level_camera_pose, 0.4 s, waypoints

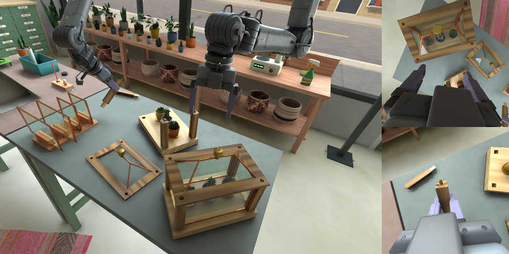R -331 473 879, 34 85 39, 75 0 -66, 23. L 79 310 478, -3 99 -16, -99 0 17, 94. Base. Camera 607, 5 61 79, 100 -8 0
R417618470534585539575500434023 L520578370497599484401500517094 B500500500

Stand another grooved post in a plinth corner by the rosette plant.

R426615466561574528542500409000
